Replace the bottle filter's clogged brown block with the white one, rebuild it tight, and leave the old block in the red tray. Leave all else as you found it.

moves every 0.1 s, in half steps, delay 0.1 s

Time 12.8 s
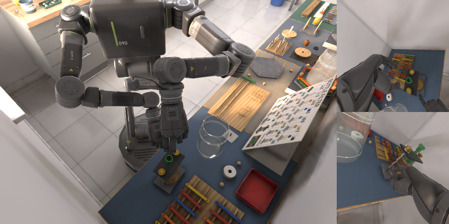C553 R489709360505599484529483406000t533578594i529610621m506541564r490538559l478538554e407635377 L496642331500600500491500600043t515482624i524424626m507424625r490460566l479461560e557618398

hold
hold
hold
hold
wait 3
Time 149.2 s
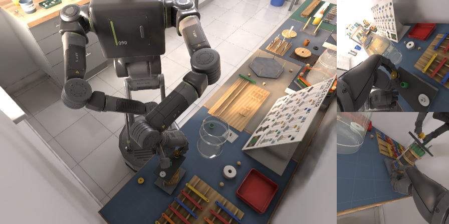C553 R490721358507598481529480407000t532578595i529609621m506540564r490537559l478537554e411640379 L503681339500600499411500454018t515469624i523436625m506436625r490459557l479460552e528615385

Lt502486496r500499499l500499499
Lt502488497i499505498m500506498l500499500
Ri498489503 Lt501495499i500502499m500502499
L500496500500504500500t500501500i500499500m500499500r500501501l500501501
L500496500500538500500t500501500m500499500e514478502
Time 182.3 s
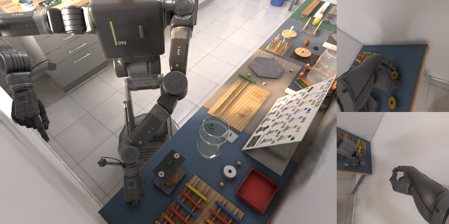C553 R390646347506598484530483406000t532578595i529610622m506540564r490537559l478537554e322602431 L459720309500600500488500599049t514486626i524421628m507423627r490463581l481465563e503643391

Lt501525497i500478498m498475500r498437541l489438543
Lt501513497i497487496m498484499l490438518
Lm498487499r501481499l496461497
Lm498486498r500490499l501485494
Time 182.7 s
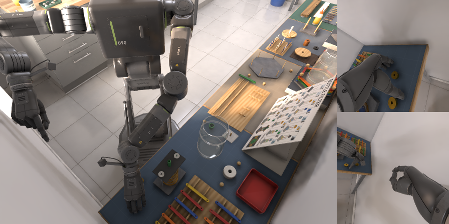C553 R390646347506598484530483406000t532578595i529610622m506540564r490537559l478537554e322602431 L459720309501600500487500599096t515511623i522396625m504400626r488401622l471403606e503643391

Lm499487497r500492499l501493496
L501496502t500493501i500506501m500497498r500501499l501500500
L501484502t500490501i500510501m501510500l500504502
L501468502t500494502i500505502m501505502r500506500
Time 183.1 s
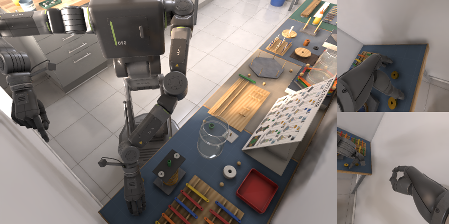C553 R390646347506598484530483406000t532578595i529610622m506540564r490537559l478537554e322602431 L459720309501600500487500599095t515506624i521400625m504392624r488399621l472400605e504643391

L505444504499498502500t500491501i500505501m500506501r500505500l500503502
L511422507500494500500t500498500i500502500m500504500l500501501
L525406513500486500500m500504499
L537400523500478500500m500505500e562450486
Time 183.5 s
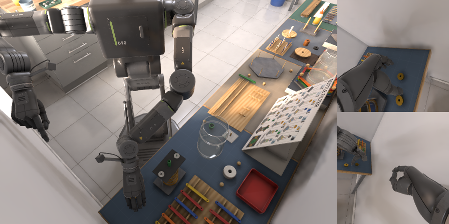C553 R390646347506598484530483406000t532578595i529610622m506540564r490537559l478537554e322602431 L462703310500600499481501598084t515501625i521405625m504400625r488403621l472403606e513637388

L548398528500472500500m500505500e561448488
L550394528500468500500e554448492
L550396528502468501500m500502500e545448494
L552396529502468501500
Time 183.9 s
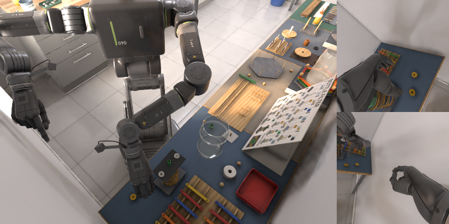C553 R390646347506598484530483406000t532578595i529610622m506540564r490537559l478537554e322602431 L471683316500600499461501592082t515502624i521405625m504404625r488403621l472403606e525627387

L556412532502466501500
L561432533500462500500
L563458534500460500500
L565478534502460501500
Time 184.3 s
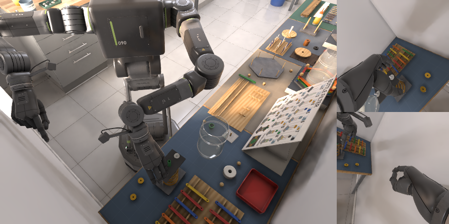C553 R390646347506598484530483406000t532578595i529610622m506540564r490537559l478537554e322602431 L481672321500600499442501581082t515502624i521405625m504404625r488403621l472403606e533621387

L565494534502460501500
L565502534502460499500
L554506529501466498500e521504508
L541504524500474500500e519500507
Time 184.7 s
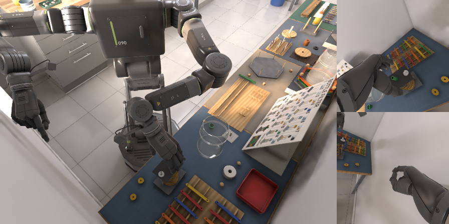C553 R390646347506598484530483406000t532578595i529610622m506540564r490537559l478537554e322602431 L493672327500600500422500563082t515502624i521405625m504404625r488403621l472403606e539622389

L525502515500484500500
L512500508
hold
hold
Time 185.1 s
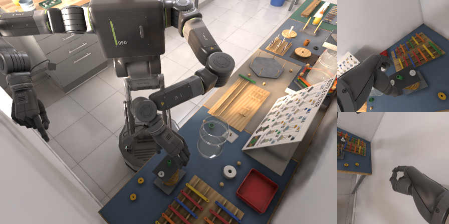C553 R390646347506598484530483406000t532578595i529610622m506540564r490537559l478537554e322602431 L497672329500600500418500557082t515502624i521405625m504404625r488403621l472403606e540622390

hold
L503514503500506500500
L503532505500510500500
L503550505500510500500
L501558502
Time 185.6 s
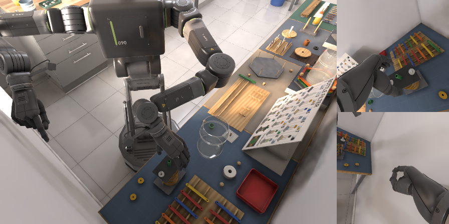C553 R390646347506598484530483406000t532578595i529610622m506540564r490537559l478537554e322602431 L497678329500600500421500561082t515502624i521405625m504404625r488403621l472403606e541625391

L501550502
L501534502
L501516502
hold
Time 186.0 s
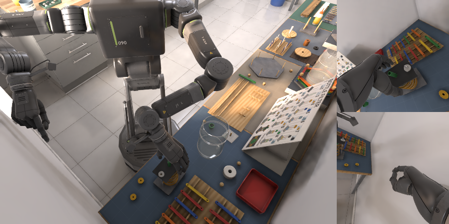C553 R390646347506598484530483406000t532578595i529610622m506540564r490537559l478537554e322602431 L497686329500600500422500562082t515502624i521405625m504404625r488403621l472403606e541629392

hold
hold
Lt500494500i500506500m500506500r500506500l500502501
L502498501500502500500t500489500i500511500m500512500r500511500l500507503
L502498501500500500500t500495500i500502500m500501500r499506500l500506503
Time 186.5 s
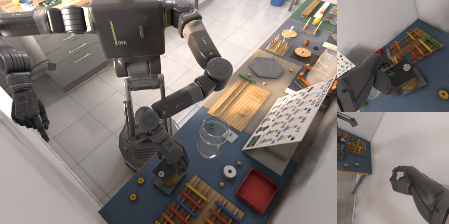C553 R390646347506598484530483406000t532578595i529610622m506540564r490537559l478537554e322602431 L497686329500600500422500562072t515497624i521410625m504410625r488409621l472405607e541630392

Li500501500m500501500r499501500l500501500
Lt499500500i500503500m500503500r500503500l500502501
Lt500495500i500504500m500504500r500504500l500504500
Lt500489500i500506500m500504500
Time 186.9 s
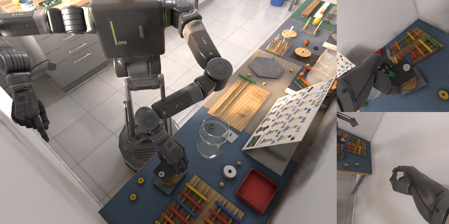C553 R390646347506598484530483406000t532578595i529610622m506540564r490537559l478537554e322602431 L497686329500600500422500562066t515494624i521413625m504413625r487414621l473413609e541630392

Lt500501500i500502500m500503500r500501500l500502500
Lt500496500i500503500m500502500l500503500
L503496503t500490500i500506500m500503500r500502500
L503484503t500483500i500507500m500503500
L501470502
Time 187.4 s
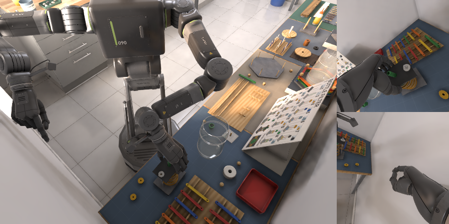C553 R390646347506598484530483406000t532578595i529610622m506540564r490537559l478537554e322602431 L497686329500600500422500562064t515494624i521415625m504414625r487414622l473416609e541629392

L501452502t500485499i500508500m500505499r500502500l500501500e504472495
L501440502e505466495
L503432503e507464496
L508436508
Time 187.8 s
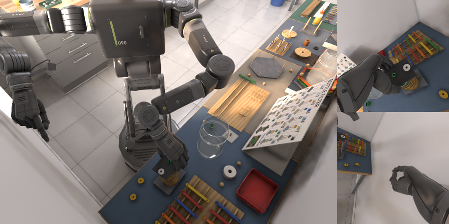C553 R390646347506598484530483406000t532578595i529610622m506540564r490537559l478537554e322602431 L497676329500600500422501562063t515493625i521415625m504414625r487414622l473417609e542623391

L533450530
L558466553
L580482572
L587492578e592494558
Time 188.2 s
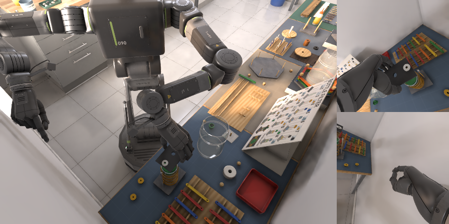C553 R390646347506598484530483406000t532578595i529610622m506540564r490537559l478537554e322602431 L504667336500600499422501562063t515493624i521415625m504414625r487414622l473417609e554621396

L588496580500502500500
L586496579
L584498579
L584496579502500501500
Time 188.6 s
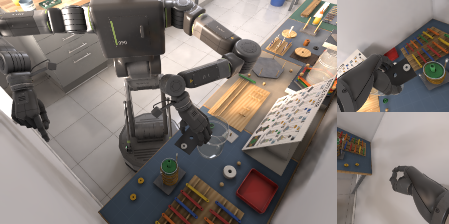C553 R390646347506598484530483406000t532578595i529610622m506540564r490537559l478537554e322602431 L522667352500600499422501563063t515493624i521415625m504414625r487414622l473417609e572620411

L586496579
L588496580e567482603
L588496580e564480615
L588496580500502500500e555478625
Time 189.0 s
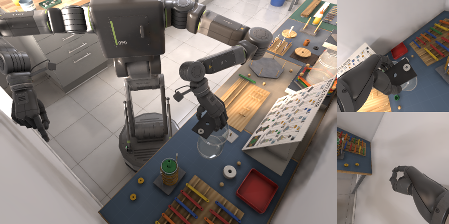C553 R390646347506598484530483406000t532578595i529610622m506540564r490537559l478537554e322602431 L539666367500600499422501563063t515493624i521415625m504414625r487414622l473417609e585617432

L586496579e543478630
L583500576
R499498502 L583512576502500501500
L579530573
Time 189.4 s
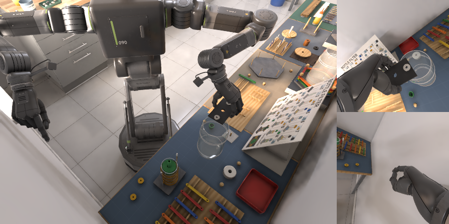C553 R390646347506598484530483406000t532578595i529610622m506540564r490537559l478537554e322602431 L558667385500600499423500564063t515493624i521415625m504414625r487414622l473417609e593613459

L573550566
L567568560
L564576555
L562578554
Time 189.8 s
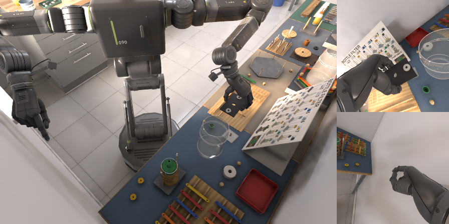C553 R390646347506598483530483406000t532578595i529610622m506540564r490537559l478537554e322602431 L570678396500600500423500564063t515493624i521415625m504414625r487414622l473417609e592608478

L562576554
L561576556e490486543
L563578557
L563578557500502500500
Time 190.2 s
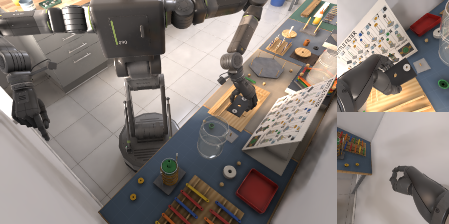C553 R390646347505598483530483406000t532578595i529610622m506540564r490537559l478537554e322602431 L583693407500600500423500564063t515493624i521415625m504414625r487414622l473417609e590605487

L560578554
L555576548
L537572533
L520564518
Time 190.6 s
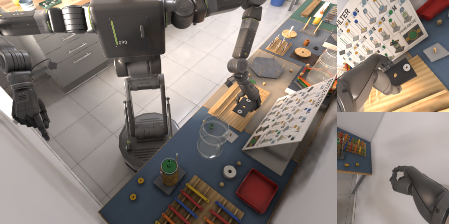C553 R391646348505598483530483406000t532578595i529610622m506540564r490537559l478537554e322602431 L595711419500600500424500565063t515493624i521415625m504414625r487414622l473417609e590605486

L505546504
L501530498
L499514498
hold
